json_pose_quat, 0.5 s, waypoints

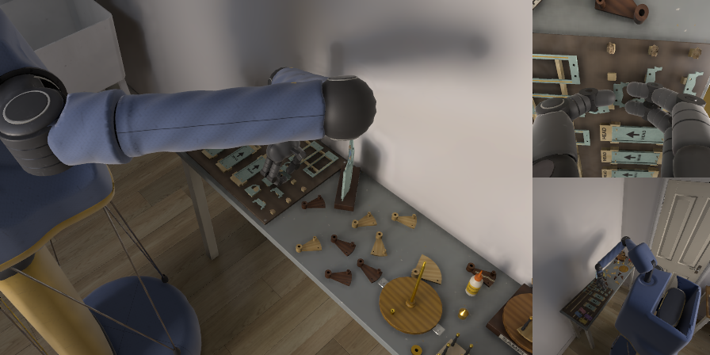R 653 -194 839, 1 -1 -100, -100 -10 0, 15, tips 0 -20 159, 15 17 160, -15 17 160. Base. Camera 57 -1063 2033, 34 56 -75, 82 -57 -5
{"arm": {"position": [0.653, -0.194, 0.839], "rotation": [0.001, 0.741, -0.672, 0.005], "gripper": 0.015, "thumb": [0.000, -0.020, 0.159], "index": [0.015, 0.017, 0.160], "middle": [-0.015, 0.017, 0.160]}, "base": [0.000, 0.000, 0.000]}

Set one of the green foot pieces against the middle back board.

{"arm": {"position": [0.560, -0.065, 0.847], "rotation": [0.001, 0.744, -0.668, 0.005], "gripper": 0.000, "thumb": [0.000, -0.016, 0.157], "index": [0.015, 0.013, 0.159], "middle": [-0.015, 0.014, 0.159]}}
